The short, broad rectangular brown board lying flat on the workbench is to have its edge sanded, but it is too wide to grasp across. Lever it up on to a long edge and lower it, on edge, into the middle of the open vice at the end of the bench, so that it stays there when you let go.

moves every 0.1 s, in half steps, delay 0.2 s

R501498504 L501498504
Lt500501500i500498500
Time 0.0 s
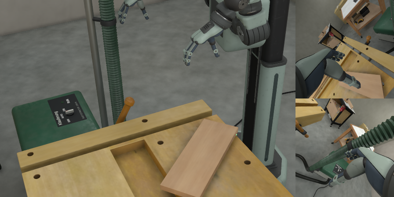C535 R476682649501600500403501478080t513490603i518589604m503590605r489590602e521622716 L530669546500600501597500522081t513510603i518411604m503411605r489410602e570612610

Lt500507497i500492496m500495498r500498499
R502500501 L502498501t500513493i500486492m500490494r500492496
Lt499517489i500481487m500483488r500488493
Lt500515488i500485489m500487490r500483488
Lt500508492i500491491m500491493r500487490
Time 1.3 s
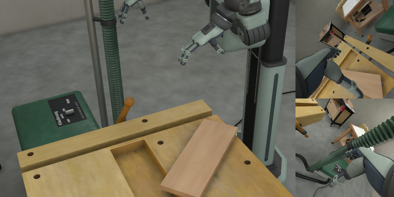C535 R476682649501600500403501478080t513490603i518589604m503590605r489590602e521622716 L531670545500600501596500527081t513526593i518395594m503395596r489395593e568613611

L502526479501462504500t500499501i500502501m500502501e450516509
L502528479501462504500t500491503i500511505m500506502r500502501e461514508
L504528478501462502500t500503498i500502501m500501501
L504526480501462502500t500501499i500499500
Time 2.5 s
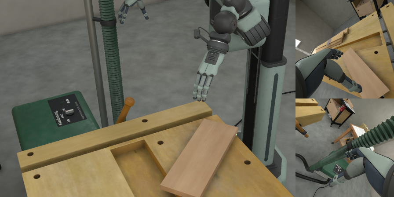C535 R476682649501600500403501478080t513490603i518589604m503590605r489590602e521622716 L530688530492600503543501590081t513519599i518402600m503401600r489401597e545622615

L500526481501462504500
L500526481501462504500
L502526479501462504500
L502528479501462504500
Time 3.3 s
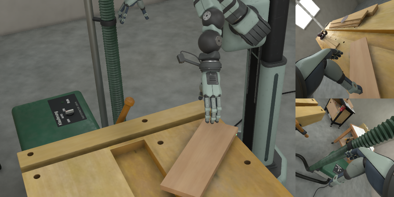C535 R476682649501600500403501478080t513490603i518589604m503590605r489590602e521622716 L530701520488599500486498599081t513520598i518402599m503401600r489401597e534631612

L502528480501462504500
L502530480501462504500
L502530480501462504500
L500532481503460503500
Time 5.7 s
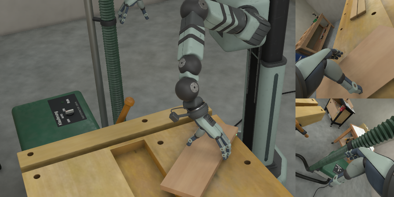C535 R476682649501600500403501478080t513490603i518589604m503590605r489590602e521622716 L531728505485599494412490547081t513520598i518402599m503401600r489401597e529649587

L494510506501500504500
L490504507
L488502510
L488504510
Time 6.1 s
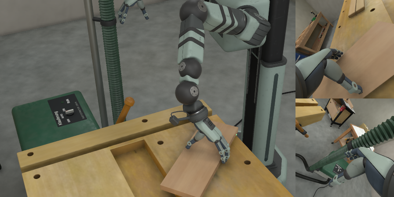C535 R476682649501600500403501478080t513490603i518589604m503590605r489590602e521622716 L530731506484598494412488547081t513520598i518402599m503401600r489401597e528651587

L492514509498500494500
L495520506495500491500m500501500
L497520505496500493500
L497526505498500494500t500497501m500503501r500503502
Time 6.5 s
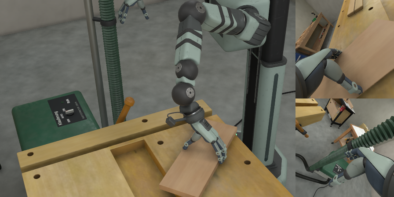C535 R476682649501600500403501478080t513490603i518589604m503590605r489590602e521622716 L528732507486599493412491547081t513520598i518401598m503401600r489401597e527652588

L497526503500500494500t499494503m500505503r500506503
hold
Lt498494503m500499500r500501500
hold
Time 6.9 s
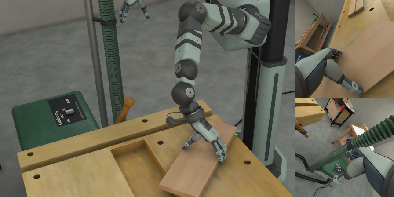C535 R477682650501600500403501478080t513490603i518589604m503590605r489590602e521622716 L528733507486599492412491547081t514522597i518401599m503403601r490404599e526653588

hold
Lt499495502m500502501r500499500
Lt499488504i500506502m500505501r500501500
Lt499479507i500511504m500508502r500503501
Lt500473507i500514505m500510502r500504501
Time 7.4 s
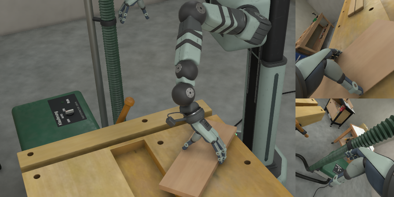C535 R476682649501600500403501478080t513490603i518589604m503590605r489590602e521622716 L528733507485599492412491547081t514522598i518402599m503402601r489403598e526653587

Lr500503501
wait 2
L493520504496500487500
L492516507495500483500
L488512508490500476500
L486508510486500467500
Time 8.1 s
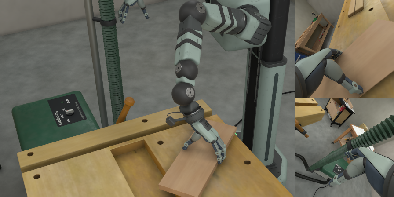C535 R476682649501600500403501478080t513490603i518589604m503590605r489590602e521622716 L528732507486599492412491547081t514521598i518405600m503405602r489404598e526653588

L485504511482500462500
L483504512481500458500
L483506512480500456500
L481506514480500456500
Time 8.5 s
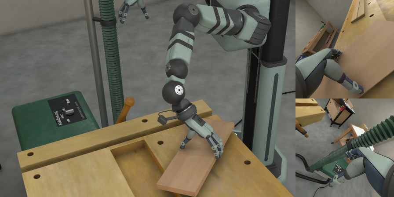C535 R476682649501600500403501478080t513490603i518589604m503590605r489590602e521622716 L526730508498599485412505547081t515521598i518405600m503405602r489404598e521658594

L481508514480500456500
L483510512482500455500
L483512512482500455500
L485514511480500456500
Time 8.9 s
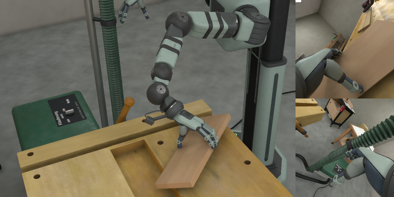C535 R476682649501600500403501478080t513490603i518589604m503590605r489590602e521622716 L524725509525592471417536543081t515520598i518404600m503404602r489403598e515669601

L485514511480500456500
L485516511482500455500
L485518511483498457500
L486518510483498459500
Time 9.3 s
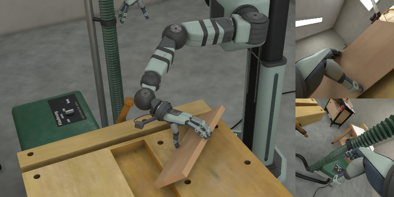C535 R476682650501600500403501478080t513490603i518589604m503590605r489590602e521622716 L520722511544581461428558537081t516519599i518403599m503403601r489403598e513683605

L488520508484500461500
L490520507485500465500t498477506r500503501
L490522507487498471500t498485505i499511504m500508502r500502501
L490526507490498476500t497498501i499503501m500501499r500499499
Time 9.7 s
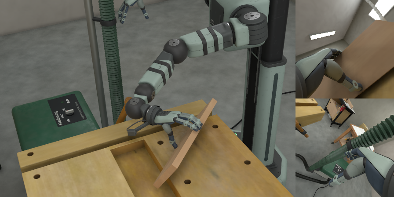C535 R476682650501600500403501478080t513490603i518589604m503590605r489590602e521622716 L516719513563561452445578528081t516517599i519402599m504401601r490401597e514697606

L486526510t498508496i499499498m499498497r499497498
L481522512t501512494i499500499
L474510516504500505500t498512493i498504502
L468500520509500514500t496505496i498507504r499505503
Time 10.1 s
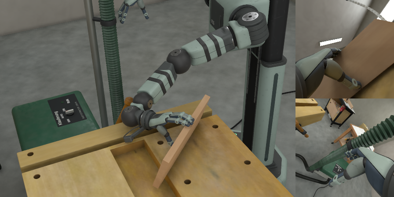C535 R476682649501600500403501478080t513490603i518589604m503590605r489590602e521622716 L512720515572546448459589521081t514514601i519395594m504395597r490395593e516705603

L467496523511500524500t497504497i498508505m499508503r499507504
L470494520515500529500t499500500i498510506m499510504r499508504
L476488516516500533500t501499501i498510506m498511504r499509505
L483482514517500535500t501501500i499505503m499506502r499505502
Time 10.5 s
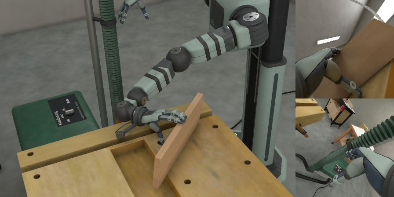C535 R476682649501600500403501478080t513490603i518589604m503590605r489590602e521622716 L505719519568554450452584526081t511524595i519393593m504391594r490392591e515701602

L490468509517500536500t501498501i499501500m499502500r499502501
L495454506516500539500t501496502r499500500
L506446500512500540500t500493504r500499500
L520450496512502538500t500491505i500499499
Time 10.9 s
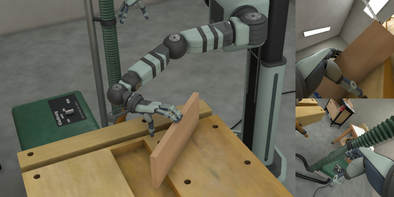C535 R476682649501600500403501478080t513490603i518589604m503590605r489590602e521622716 L500716521553574458435567535081t512524595i518397596m504395595r489396593e513687605

L533462490511502536500t500493505m500499500
L538474486511502536500t500495503
L534492488511502536500i500499500
L529504491512502534500t500496502
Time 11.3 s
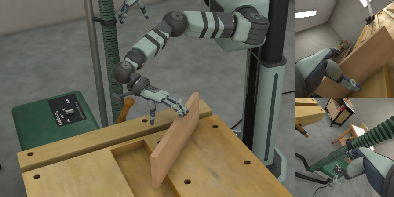C535 R476682649501600500403501478080t513490603i518589604m503590605r489590602e521622716 L502707521529589465420543541081t513515601i517396594m503395595r489395593e514667608

L524512495512502532500t500493502e526448490
L518514497509502529500t500491502e524458489
L515518500508502525500t500490501i500500499e521468485
L512518498506502519500t500494500
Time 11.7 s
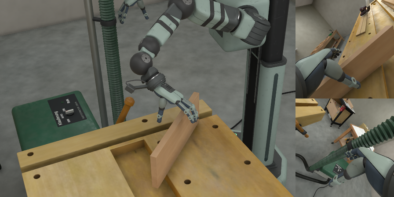C535 R476682649501600500403501478080t513490603i518589604m503590605r489590602e521622716 L508708518505596473413517545081t513510603i517395594m503394595r489395593e520651607

L512516498504500513500t500506499
L512510498502500508500i500499499
Li500498499
Lt500501500
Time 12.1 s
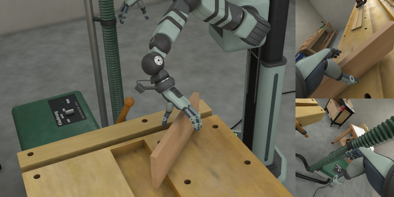C535 R476682649501600500403501478080t513490603i518589604m503590605r489590602e521622716 L510712518490597477412502547081t512503604i518395593m503394595r489395593e524645605

L501498502500500500500t500496501
Lt500492501
L502498501t500492501
Lt500501499i500506504m500506504r500505503
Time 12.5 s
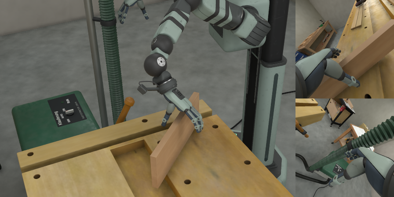C535 R476682649501600500403501478080t513490603i518589604m503590605r489590602e521622716 L510713517489597478412501547081t512508604i518393592m503394595r489395593e525645604

Lt500520491i500504503m500502501r500501501
Li500500501r500502501
Lt500509497i500501501m500502502r500503502
Lt500497503i500505504m500506505r500507505
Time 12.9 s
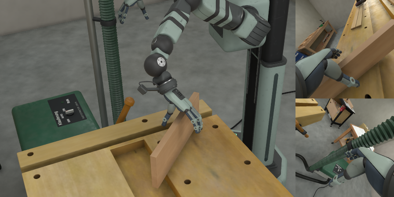C535 R476682649501600500403501478080t513490603i518589604m503590605r489590602e521622716 L510713517489597478412501547081t512513601i518397595m503397597r489397595e525645604

Lt500491506i500510506m500510507r500510506
Lt500491504i500511507m500511506r500511505
Lt500493503i500511506m500512504r500511503
Lt500493502i500511505m500511502r500511502
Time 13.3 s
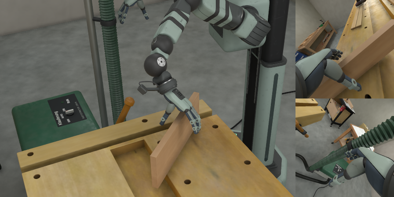C535 R476682649501600500403501478080t513490603i518589604m503590605r489590602e521622716 L510713517489597478412501547081t512513602i517403599m503404602r490405600e525645604

Lt500491501i500511503m500511501r500510501
Lt500491501i500510501m500511500r500510500
Lt500496500i500509500m500511500r500510500
Lt500496500i500509500m500511500r500510500
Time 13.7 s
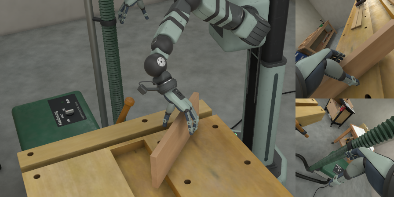C535 R476682649501600500403501478080t513490603i518589604m503590605r489590602e521622716 L510713517489597478412501547073t512503605i517417606m503418605r490419602e525645604

Lt500494500i500509500m500505500r500505500
Lt500491500i500505500m500504500r500504500
Lt500496500i500504500
Lt500497500i500503500
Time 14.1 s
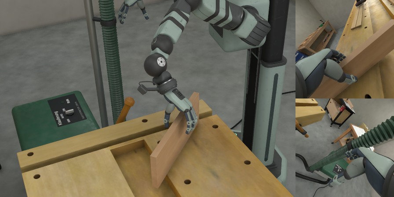C535 R476682649501600500403501478080t513490603i518589604m503590605r489590602e521622716 L510713517489597478412501547055t512497605i517428605m503429605r490429602e525645604

Lt500497500
Lt500495500i500502500m500502500
Lt500501500i501500500m500501500
Lt500499500
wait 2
Li499500500
hold
L504496505
hold
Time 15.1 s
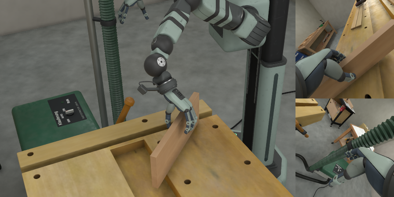C535 R476682649501600500403501478080t513490603i518589604m503590605r489590602e521622716 L510713517489597478412501547046t512490605i518431605m503432605r490431602e525645604

hold
hold
L501496504500498500500t500497500i500503500m500503500r500503500
L501496504500496500500t500495500i500505500m500505500r500505500
L501496504500494500500m500505500r500505500
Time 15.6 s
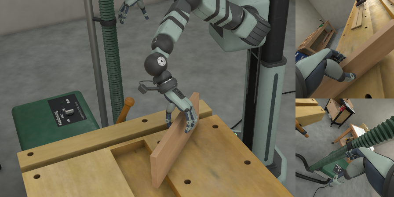C535 R476682649501600500403501478080t513490603i518589604m503590605r489590602e521622716 L511712518489597478412501547046t512490605i517431605m503432605r490431602e525645604

L499498504t500495500i500505500m500504500r500505500
Lt500498500i500501500m500501500
Lt501490498i500506499m500503499
Lt500498500i500503500m500503500r500502500
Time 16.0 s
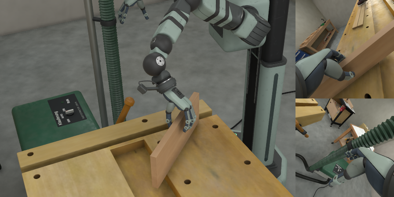C535 R476682649501600500403501478080t513490603i518589604m503590605r489590602e521622716 L510712518490597478410501544035t513485605i517437605m503438605r490437602e525645604

Lt500496500i500505500m500505500r500505500
Lt500498500i500504500m500504500r500505500
Lt500496500i500505500m500505500r500505500
Lt500496500i500505500m500505500r500505500
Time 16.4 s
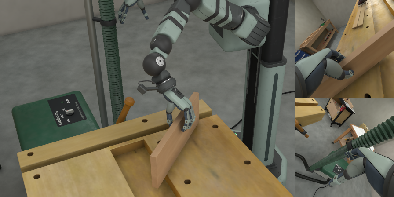C535 R476682649501600500403501478080t513490603i518589604m503590605r489590602e521622716 L510712518490597478410501544026t513480604i517442605m503442605r490441602e525645604

Lt500496500i500504500m500505500r500505500
Lt500496500i500505500m500505500r500505500
Lt500499500i500501500m500501500r500506500
Lt501490497i500505498m500502499r500502499
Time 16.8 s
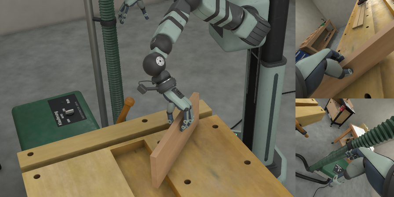C535 R476682649501600500403501478080t513490603i518589604m503590605r489590602e521622716 L510712518490597478410501544017t513476605i517447605m503447606r490447603e525645604

Lt502480493i500509496m500504497r500503499
L503496503t502476490i500512495m500506497r500504498
L503490503t502478491
L503480503t502478492i499513496m500507498
L501462502
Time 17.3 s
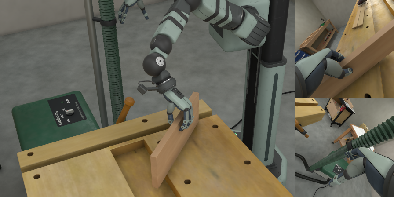C535 R476682649501600500403501478080t513490603i518589604m503590605r489590602e521622716 L510712518490597478410501544014t513474604i518448605m503448605r489448603e525645604

L501446504500502500500
L496430507500508500500t500478491
L486424510502512499500
L465436517503522497500
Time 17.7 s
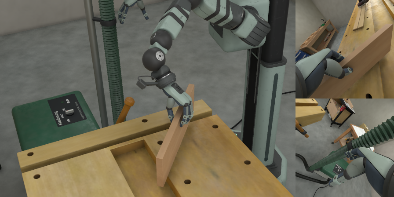C535 R476682649501600500403501478080t513490603i518589604m503590605r489590602e521622717 L510708518490597478410501544013t514474604i516447605m503448605r489450602e526643605

L449454524503530495500
L437474528505534494500
L434488531505536494500
L434496531505536494500
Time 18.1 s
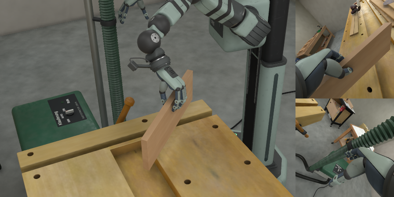C535 R476682649501600500403501478080t513490603i518589604m503590605r489590602e521622717 L503694521489598482418501558013t514474604i516447606m503448605r489450602e528639608

L434496531505536494500t499479491i501515494m501506497
L434494531505536494500
L434494531505534494500
L434496531505534496500
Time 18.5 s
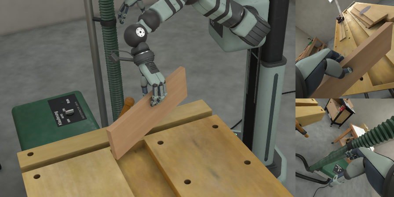C535 R476682649501600500403501478080t513490603i518589604m503590605r489590602e521622716 L488693527490599489437502577013t514474604i517447606m503448605r489450602e526641610

L436500530505532496500t499477491i499512495r501503499
L443502526505528496500
L455504522503520497500
L472502517502512499500
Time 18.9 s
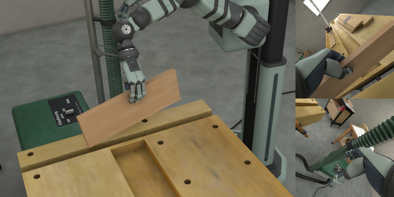C535 R476682649501600500403501478080t513490603i518589604m503590605r489590602e521622716 L474693533491600495458501591013t513475604i518449605m503449605r489449602e524644609

L483500512500508500500
hold
hold
hold
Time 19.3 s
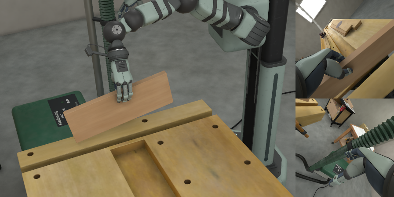C535 R476682649501600500403501478080t513490603i518589604m503590605r489590602e521622716 L466695536493600498469500595014t513475604i518449605m503448605r490449602e522647607

hold
hold
L504494505
hold
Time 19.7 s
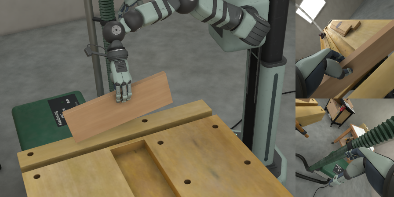C535 R476682649501600500403501478080t513490603i518589604m503590605r489590602e521622716 L466695536493600498469500595014t513475604i518449605m503448605r490449602e522647607

hold
hold
L504502501
L507510496
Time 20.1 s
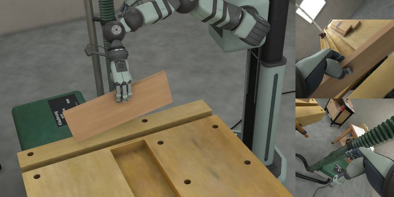C535 R476682649501600500403501478080t513490603i518589604m503590605r489590602e521622716 L466695536493600498469500595014t513475604i518449605m503448605r490449602e522647607

L510522491t501477491
L509528489
L508530491
L506526498
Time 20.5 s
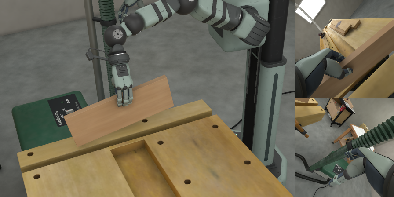C535 R476682649501600500403501478080t513490603i518589604m503590605r489590602e521622716 L467699534493600498469500595014t513475604i518449605m503448605r490449602e522648607

L504526505500498500500
L500524508
L500520508500496500500
L502516508
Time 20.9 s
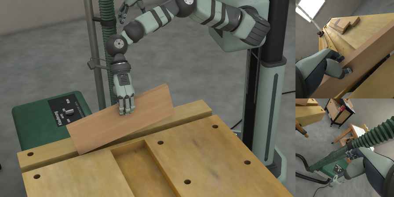C535 R476682649501600500403501478080t513490603i518589604m503590605r489590602e521622716 L467706533493600498468500595014t513475604i518449605m503448605r490449602e521650607

L502506506
hold
hold
hold
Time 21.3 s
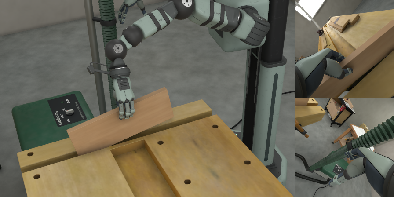C535 R476682649501600500403501478080t513490603i518589604m503590605r489590602e521622716 L466710534493600498467500594014t513475604i518449605m503448605r490449602e520652607

L504502505
L504512507498500501500
L502528508497500503500
L502538508495500506500
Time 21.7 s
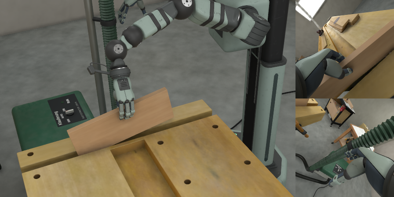C535 R476682649501600500403501478080t513490603i518589604m503590605r489590602e521622716 L467710534493600498467500594014t513475604i518448605m503448605r490449602e520652607

L507546508495500510500e487520519
L508548506495500512500
L510544505496500514500
L508538506494500514500
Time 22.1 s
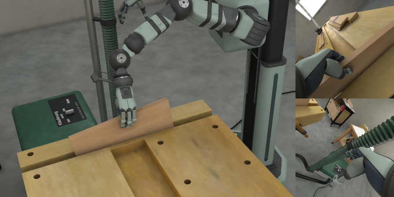C535 R476682649501600500403501478080t513490603i518589604m503590605r489590602e521622716 L467720535488599494467501594014t513475604i518449605m503448605r490449602e518655611

L508530506493500512500
L508526506495500512500
L507520504497500509500
L506514505498500507500
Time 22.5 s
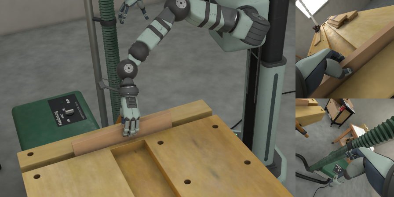C535 R476682649501600500403501478080t513490603i518589604m503590605r489590602e521622716 L468729535479597491466502594014t513475604i518449605m503448605r490449602e516657615

L505504503497500505500
hold
hold
hold
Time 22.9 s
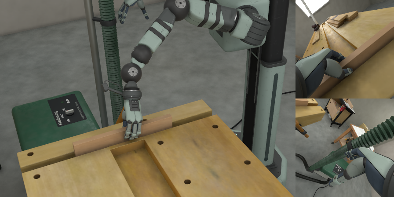C535 R476682649501600500403501478080t513490603i518589604m503590605r489590602e521622716 L468732536474596489466502594013t513475604i518449605m503449605r490449602e516658616

L502502501t501488497i499506498m500503499r500502499
Lt499500500i500500501m500500501r500501500
Lt500501500i500499500m500499500r500499500
hold
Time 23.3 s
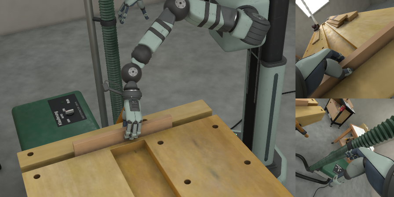C535 R476682649501600500403501478080t513490603i518589604m503590605r489590602e521622716 L468732536474596489467502594014t514475604i518448605m503449605r490449602e516658616

L501502502t500500499i500499499m500499499r500498500
Li500499500m500498500r500498500
Lt500504500i500495500m500495500r500494500
Lt499508500i500491500m500492500r500490500
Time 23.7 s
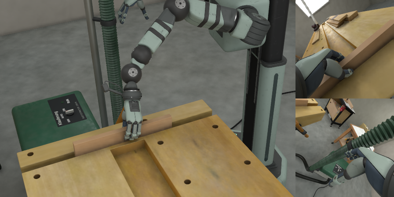C535 R476682649501600500403501478080t513490603i518589604m503590605r489590602e521622716 L468732536474596489466502594018t513477604i518447605m503447605r490448602e516658616

Li500493500m500493500r500490500
Lt499504500r500491500
Lt500501500
Lr500499500
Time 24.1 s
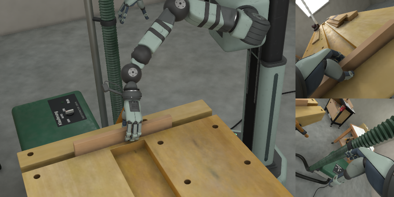C535 R476682649501600500403501478080t513490603i518589604m503590605r489590602e521622716 L468732536474596489466502594032t513484604i518439605m503439605r490438602e516658616

L502494501t500502500i500496500m500496500r500498500
L502488501
L502474501t500503500i500496500m500496500r500498500
L503458503t500505500i500496500m500496500r500497500
